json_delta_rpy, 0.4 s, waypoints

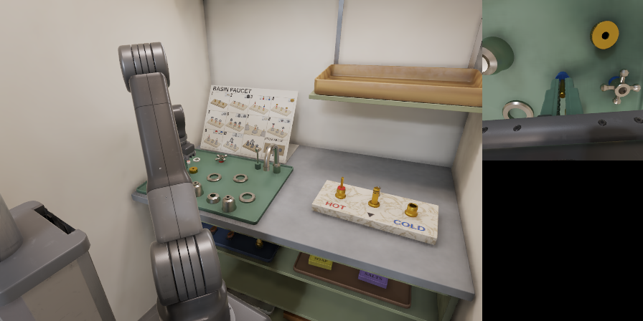R 457 432 46, 0 0 -100, -8 100 0, 7. Camera -201 -345 609, 70 53 -47, 58 -81 -6

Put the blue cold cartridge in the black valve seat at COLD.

{"arm": {"position": {"x": -0.5, "y": -19.4, "z": 34.3}, "grip": 0.00}}
